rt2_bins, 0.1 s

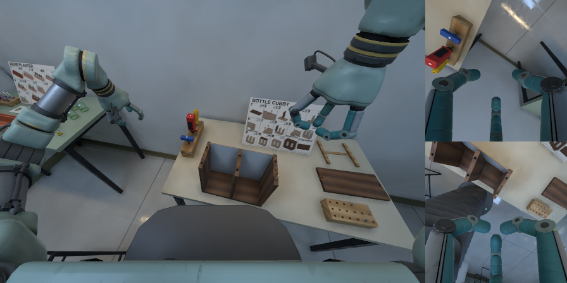R 340 -231 498, -1 0 -100, -21 -98 0, 16, tips 0 -18 130, 13 8 130, -13 7 130. L 570 342 351, 31 0 -95, -76 60 -24, 60, tips 0 38 147, 33 -19 147, -33 -19 147. Base. Head 0 49. Camera 104 1 729, 66 0 -75, 0 -100 0

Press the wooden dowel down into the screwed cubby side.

0 128 128 119 128 128 128 227 128 126 130 132 130 131 124 130 131 128 128 128 128 128 128 148 128 128 128 128 128 128 128 128 128 128 128 128 128 128
